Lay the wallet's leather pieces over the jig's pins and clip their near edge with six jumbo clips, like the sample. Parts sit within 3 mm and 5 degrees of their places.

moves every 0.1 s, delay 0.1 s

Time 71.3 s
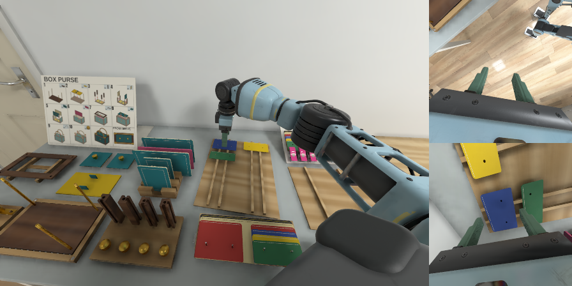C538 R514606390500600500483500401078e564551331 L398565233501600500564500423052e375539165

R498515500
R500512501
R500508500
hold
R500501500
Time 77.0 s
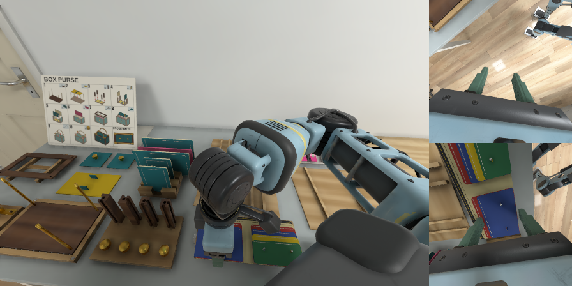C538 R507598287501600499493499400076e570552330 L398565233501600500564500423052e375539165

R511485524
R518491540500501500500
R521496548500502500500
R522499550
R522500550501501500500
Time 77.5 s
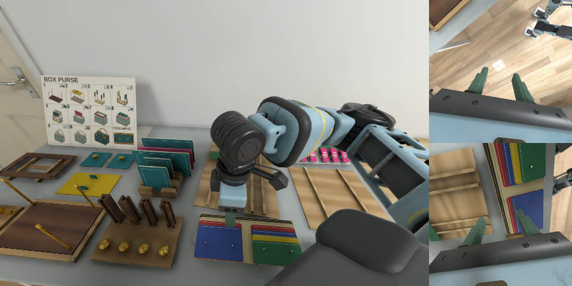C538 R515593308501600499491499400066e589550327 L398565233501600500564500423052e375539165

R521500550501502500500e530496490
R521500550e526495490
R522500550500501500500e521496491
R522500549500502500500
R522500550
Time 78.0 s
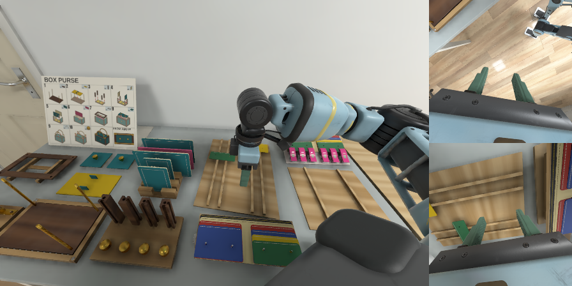C538 R527593336500600499488499401066e603548322 L398566233501600500564499423052e375539165

R521499550501501500500
R521500550501502500500
R521500549
R521501549501501500500
R521502549500501500500
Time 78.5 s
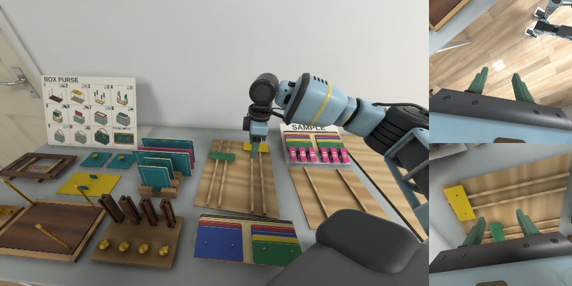C538 R538593363500600500485500401066e603548322 L398565233501600500564500423052e375539165

R520504549500502500500e486497507
R517512543
R514521536501501500500
R509525523
R503522510
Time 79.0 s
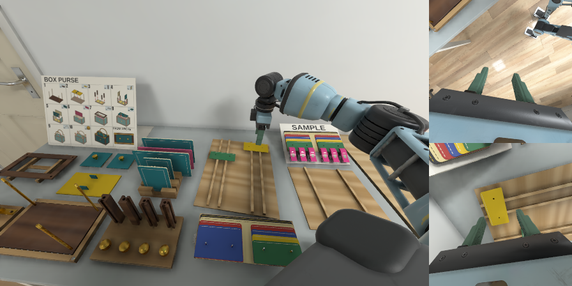C538 R547601385500600499483499401066e596550325 L398566233501600500564500423052e375539165

R500514503
R499507500
R499503500
hold
hold
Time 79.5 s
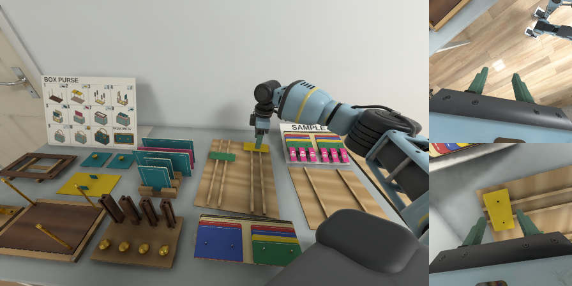C538 R547605386500600500483500401066e596552325 L398566233501600500564500423052e375539165

hold
R498507500
R497514501501499499500
R499516501
R500513500
R500507500
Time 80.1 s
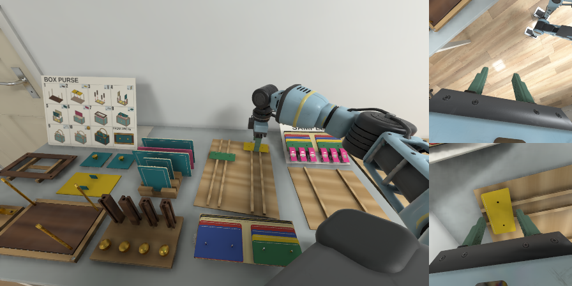C538 R547611386501600500484501401066e595554325 L398566233501600500564500423052e375539165

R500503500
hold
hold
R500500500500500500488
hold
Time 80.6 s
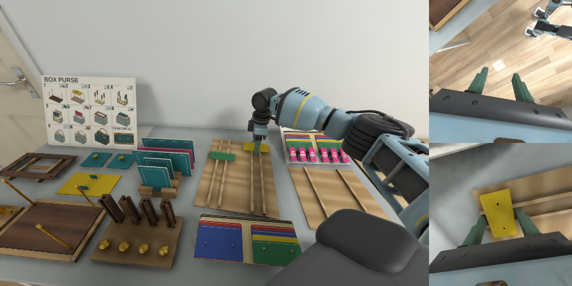C538 R547612386501600501484501401066e595554325 L398566233501600500564500423052e375539165

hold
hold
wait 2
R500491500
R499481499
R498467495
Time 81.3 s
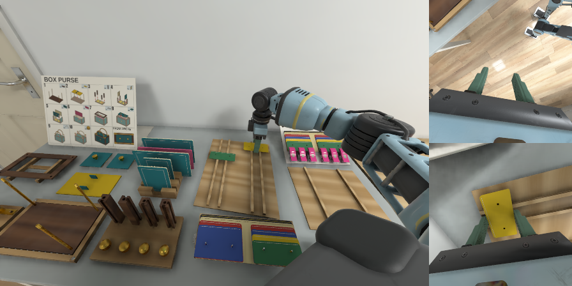C538 R547609386501600501484501401056e595553325 L398566233501600500564500423052e375539165

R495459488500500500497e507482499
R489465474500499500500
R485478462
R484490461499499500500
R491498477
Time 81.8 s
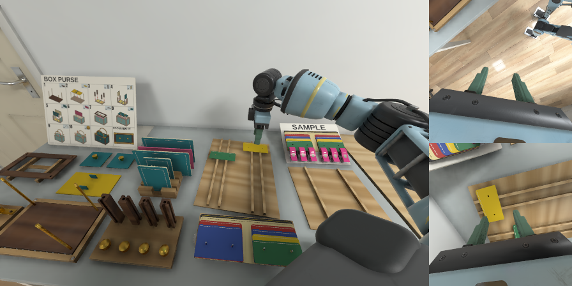C538 R542593373501600501485501401053e601547323 L398565233501600500564500423052e375539165

hold
hold
R503500508500500500512
R507500517501499500500
R512502529501498501500
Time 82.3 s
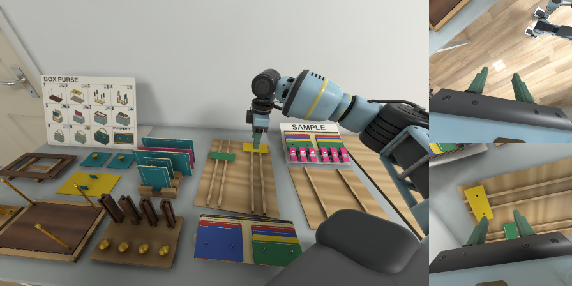C538 R541593372501600501485501401065e601547323 L398565233501600500564500423052e375539165

R515506536
R511518527
R504528512500499500500
R501525503
R501516501
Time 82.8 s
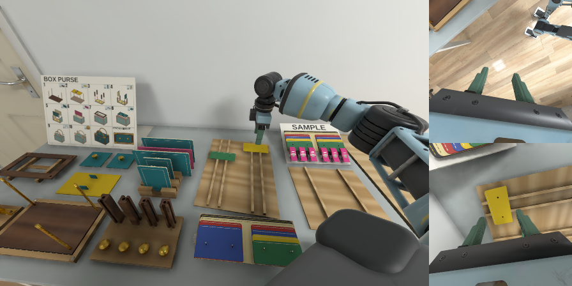C538 R546602384500600501488501401065e597551324 L398565233501600500564500423052e375539165

R500509500
R500504500
hold
hold
R500507500
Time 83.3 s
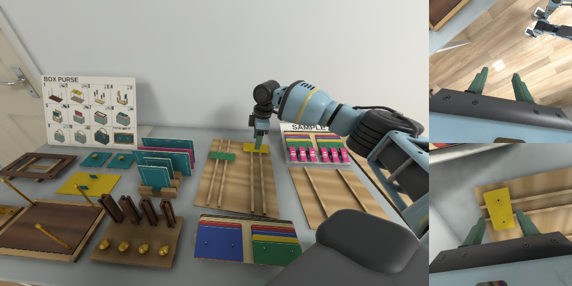C538 R546605384500600501488501401065e597552324 L398565233501600500564500423052e375539165

R499514500499501500500
R500516500
R500513500
R500508500
R500504500
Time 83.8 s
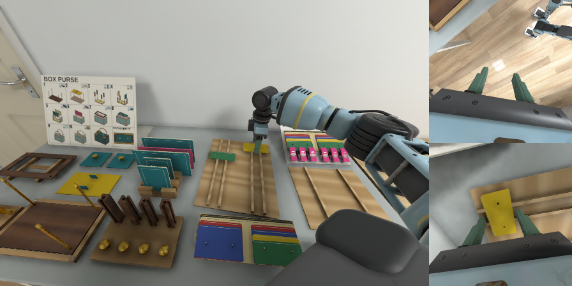C538 R546611384500600500487500401065e596554324 L398565233501600500564500423052e375539165

hold
hold
R500500500500500500488
hold
hold
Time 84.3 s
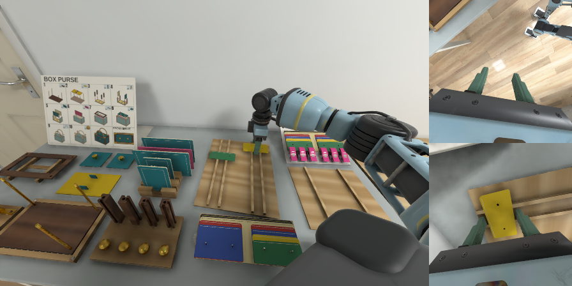C538 R546612384500600500487500401056e596555324 L398565233501600500564500423052e375539165

hold
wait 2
R500491500e500494501
R499480500e501488501
R499465499
R499457496
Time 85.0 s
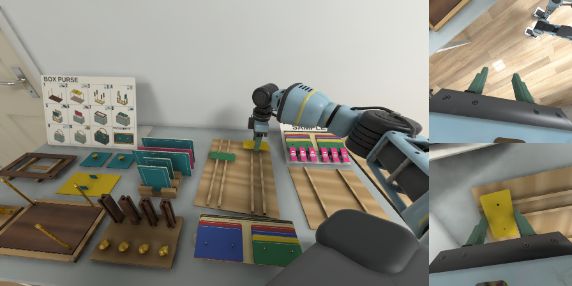C538 R546603384500600500487500401056e596550325 L398565233501600500564499423052e375539165

R493465482500499500500
R486481465
R482493455
R480498452
R480500452499499500500
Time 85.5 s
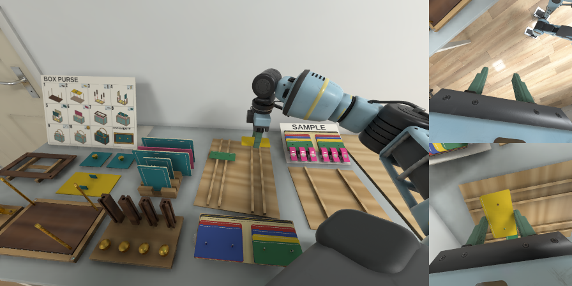C538 R539593365500600501488501401056e603548322 L398565233501600500564500423052e375539165

R480501451e506499497
R479501451500499500500e502497499
R479501451
R479501450
R479501450499499500500
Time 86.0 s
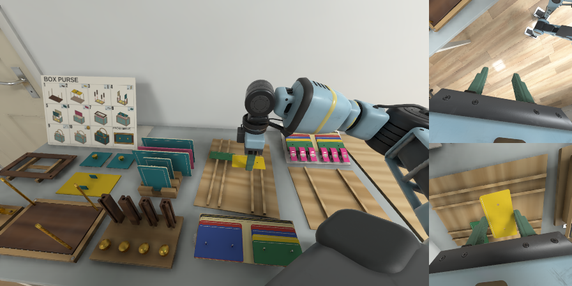C538 R528593338500600501490501401056e603548322 L398565233501600500564500423052e375539165

R479500451
R480500451499499501500
R480500451
R479500451499499500500e474499511
R479500451
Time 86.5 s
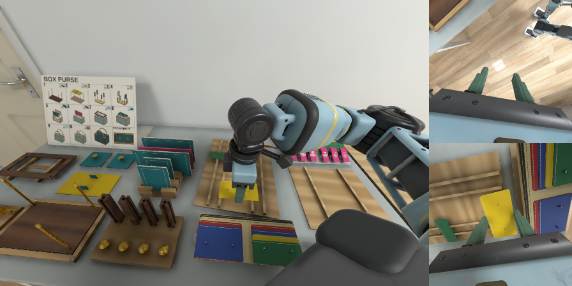C538 R517593310500600500491500400056e592549326 L398565233501600500564500423052e375539165

R479500451
R481501454500499500500
R483502458
R487505469
R492507481
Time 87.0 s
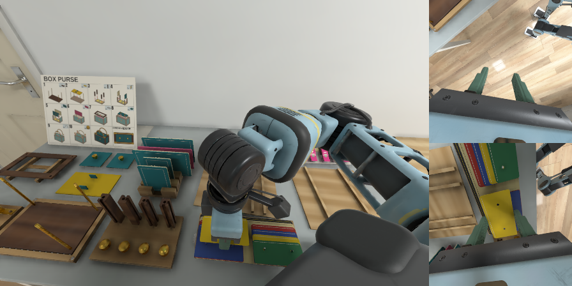C538 R508594287500600501493501400056e571550331 L398565233501600500564500423052e375539165

R496506490
R499504497
R500503500
hold
hold
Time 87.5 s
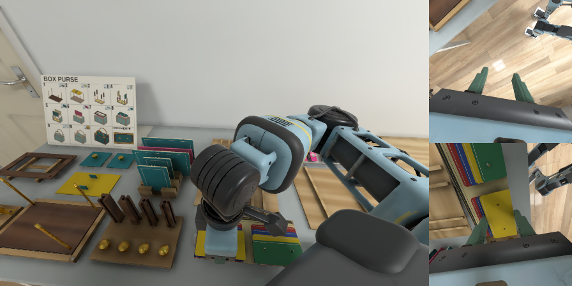C538 R507596285500600500493500400056e569552330 L398565233501600500564500423052e375539165

hold
R499499501
R498499501
R498501500
R499502500
R500503500499501500500
R500503500
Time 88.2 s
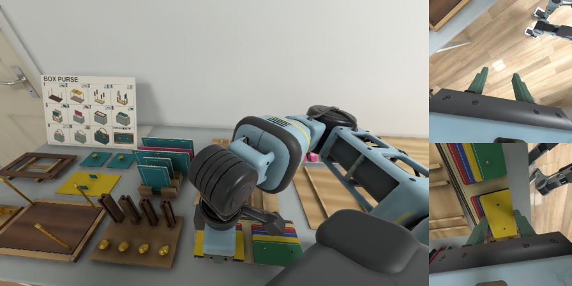C538 R506596285500600500492500400056e568552330 L398565233501600500564500423052e375539165

R500504500500500500500
R500504500
R500503500
R500502500500500500508
hold
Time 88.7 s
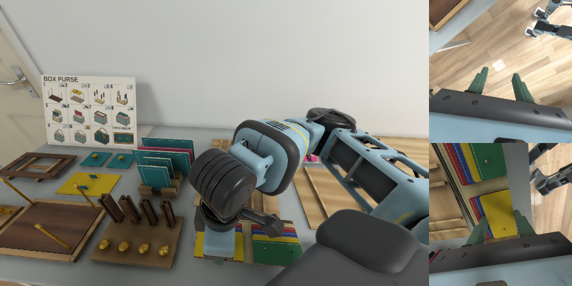C538 R506598285500600500492500400056e569553330 L398565233501600500564500423052e375539165

hold
hold
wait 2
R500492503
R501485508500500500490
R502486524500501500500
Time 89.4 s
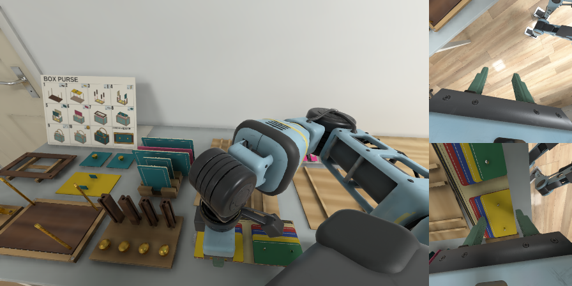C538 R506596286500600500492500400064e569551330 L398565233501600500564500423052e375539165

R503491540
R504495548500502500500e528493497
R504499550
R503500550500501500500
R503500550500502500500
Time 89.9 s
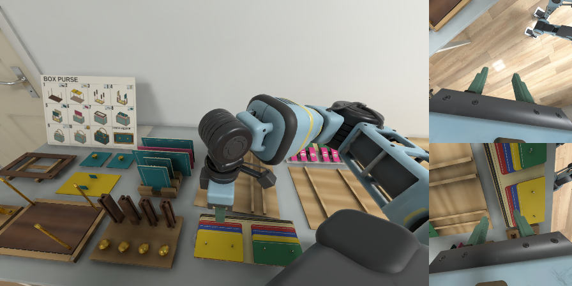C538 R508593309500600499490499401054e583549329 L398565233501600500564500423052e375539165

R504500551501502500500
R504500551501502500500
R504500550
R503500550501501500500e500497500
R503500550501502500500e496495501
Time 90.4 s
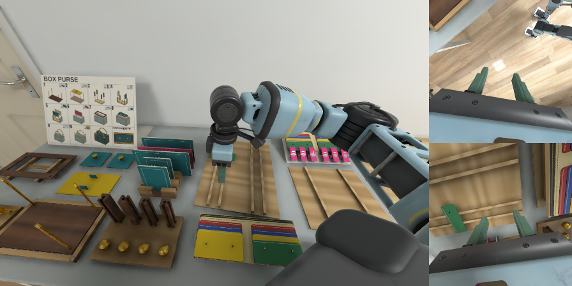C538 R509593337500600499487499401054e586549328 L398565233501600500564500423052e375539165

R503500550e492496502
R503503549500502500500e488498503
R503506548
R502515540501501500500
R501524531501501500500
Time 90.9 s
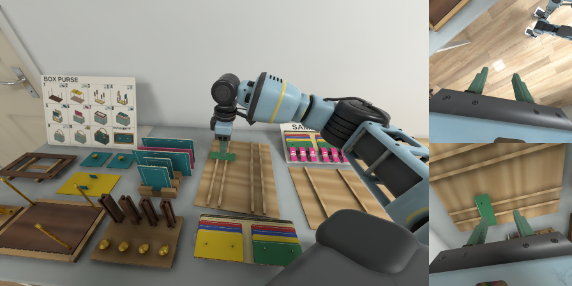C538 R511595364500600499483499401054e579549330 L398565233501600500564500423052e375539165

R500525518
R499519507
R499512502
R500506500
R500502500
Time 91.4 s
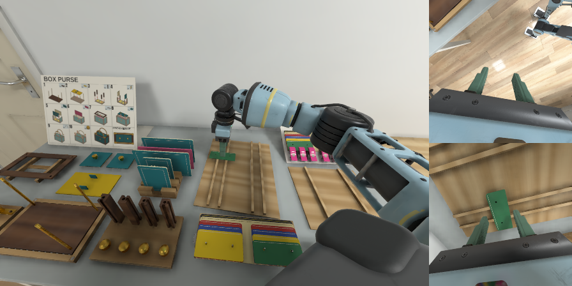C538 R511605371500600500483500401054e577553330 L398565233501600500564500423052e375539165

hold
hold
R498507499
R497514499501499501500
R498516500
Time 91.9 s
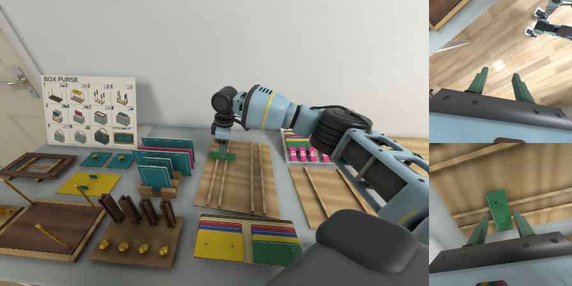C538 R510608371500600500483500401054e577554330 L398565233501600500564500423052e375539165

R499512500
R499507500
R500504500
hold
hold
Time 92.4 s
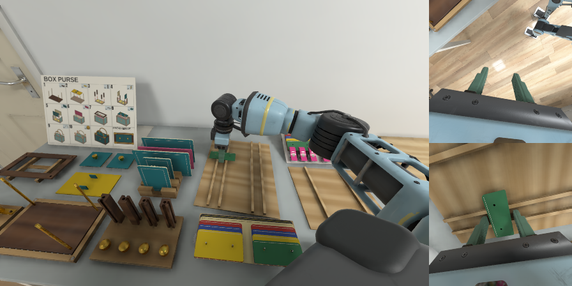C538 R510612371499600501484501401054e577556329 L398565233501600500564500423052e375539165

R500500500500500500488
hold
hold
hold
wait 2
R500490500
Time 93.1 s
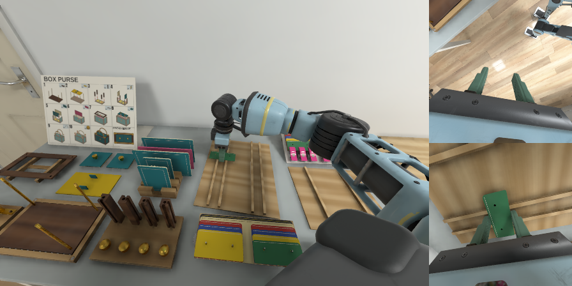C538 R510612371499600501484501401044e577556329 L398565233501600500564500423052e375539165

R500479499
R499466495e501484502
R499459487e505480501
R499465471500499500500e510485500
R498479457499498500500e515493498
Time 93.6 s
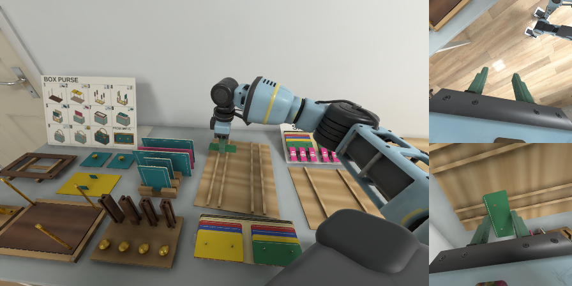C538 R510595364499600501484501401044e580549330 L398566233501600500564500423052e375539165

R497491450499498500500
R497498448
R497500447500499500500
R497501446500498500500
R497501446e500500500
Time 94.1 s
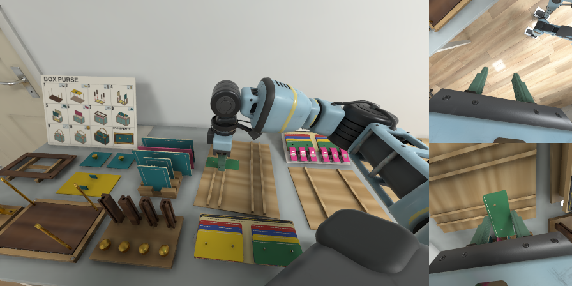C538 R509593335499600501487501401044e586549328 L398565233501600500564500423052e375539165

R497501447499499499500e497499501
R497500447499498500500e491500501
R496500446499498500500e489501503
R496501445
R496501447499499500500
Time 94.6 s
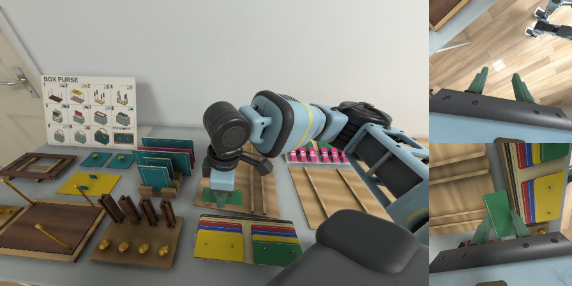C538 R508593305500600501490501401044e581549329 L398565233501600500564499423052e375539165

R497501449499498500500
R498502454
R498504465499499500500
R498507478
R499507490
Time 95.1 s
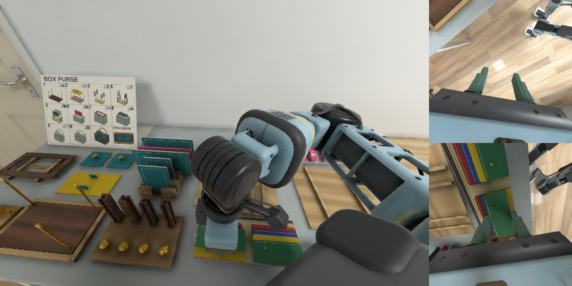C538 R507594284500600500492500400044e568551331 L398565233501600500564500423052e375539165

R500505497
hold
hold
hold
R498501500
R497502500501499500500
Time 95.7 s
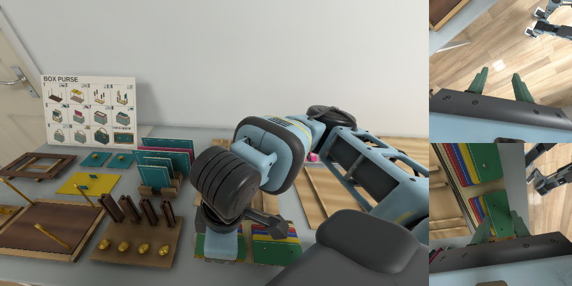C538 R506596283500600500492500400044e567552330 L398565233501600500564500423052e375539165

hold
R500502500
R500503500
R500503500
R500503500
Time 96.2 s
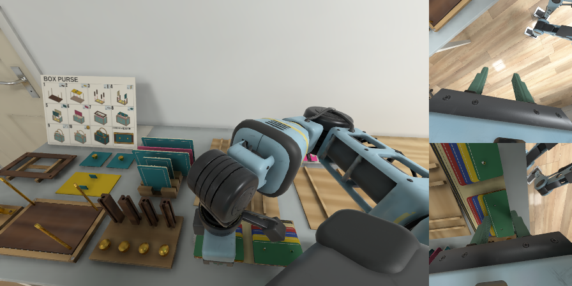C538 R506597283500600501493501400044e567553330 L398565233501600500564500423052e375539165

R500503500500500500508
R500502500
hold
hold
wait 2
R500491500500500500482
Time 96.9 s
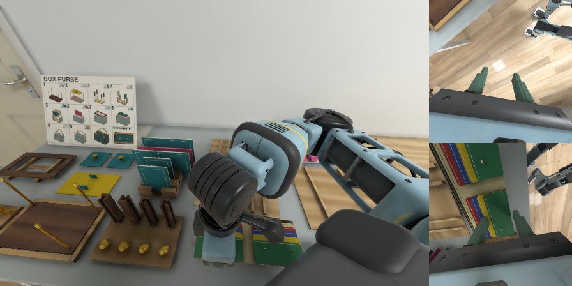C538 R506598283500600501493501400052e567553330 L398565233501600500564500423052e375539165

R500482500
R500479500
R500483500e498486500
R500489500
R500495500
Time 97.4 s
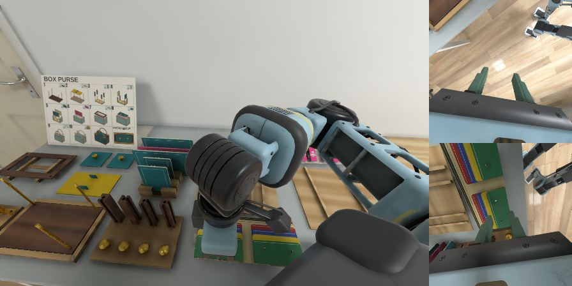C538 R506590283500600501493501400034e566547331 L398565233501600500564500423052e375539165

hold
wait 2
B499501499
B497504496
B495508492
B492512487
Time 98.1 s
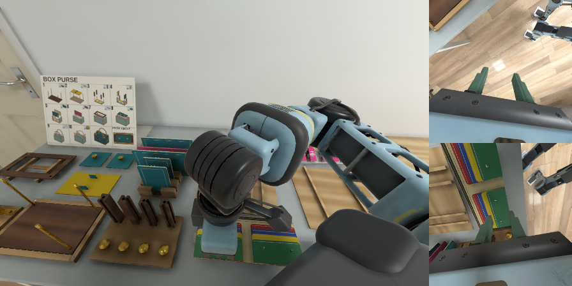C538 R506589283500600501493501400034e566547330 L398565233501600500564500423052e374539164

B489516482
B487520478
B485523475
B482526471
B480529468
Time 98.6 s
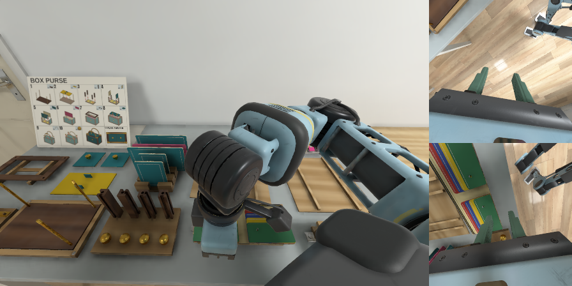C538 R506589283500600501493501400034e567547328 L398565233501600500564499423052e374539165

B479533465
B478535463
B477536462
B476537460
B475538459
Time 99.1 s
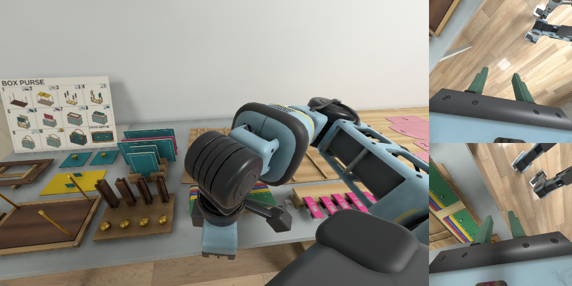C538 R506589283500600501493501400034e567547328 L398565233501600500564499423052e374539165

B475539458
B476538458
B476538459
R500500501 B476537461
B477535462
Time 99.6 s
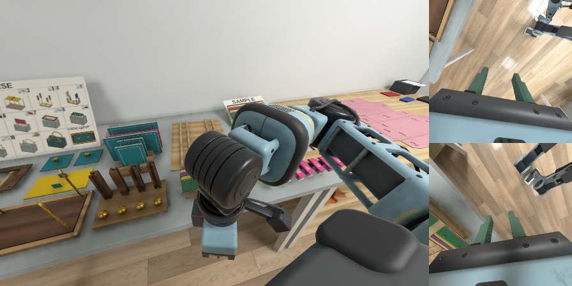C538 R506589283500600501493501400034e567547328 L398565233501600500564499423052e374539165

B478533464
B480531466
B481529469
B483526472
B485522476
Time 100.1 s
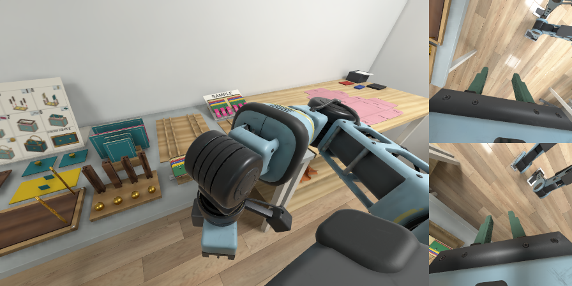C538 R506589283500600501493501400034e567547329 L398565233501600500564500423052e374539165

B488519479
B490515483
B492511488
B495507493
hold
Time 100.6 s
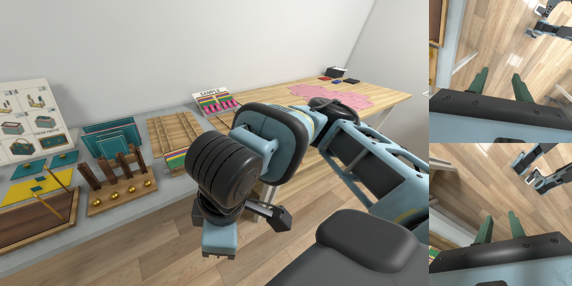C538 R506589283500600501493501400034e566547331 L398566233501600500564500423052e375539165

hold
hold
hold
hold
hold
